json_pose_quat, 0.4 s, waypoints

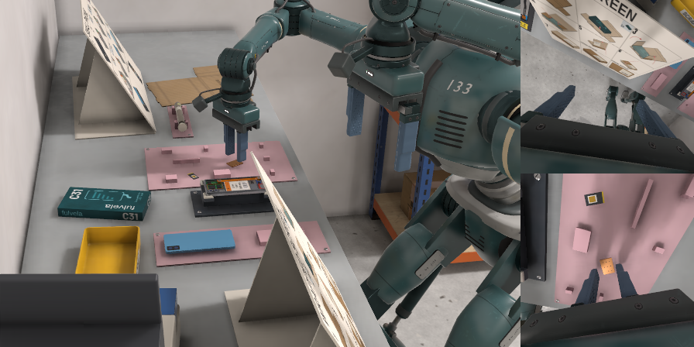R 384 -331 812, -1 -1 -100, 23 -97 0, 31. L 442 273 1113, 0 0 -100, 0 -100 0, 110. Base. Camera 1015 1062 1570, -39 -79 -47, -90 43 2
{"right": {"position": [0.384, -0.331, 0.812], "rotation": [0.003, 0.993, 0.117, -0.006], "gripper": 0.031}, "left": {"position": [0.442, 0.273, 1.113], "rotation": [0.000, 1.000, 0.000, 0.000], "gripper": 0.110}, "base": [0.000, 0.000, 0.000]}

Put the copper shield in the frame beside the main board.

{"right": {"position": [0.386, -0.332, 0.797]}, "left": {"position": [0.442, 0.273, 1.112]}}
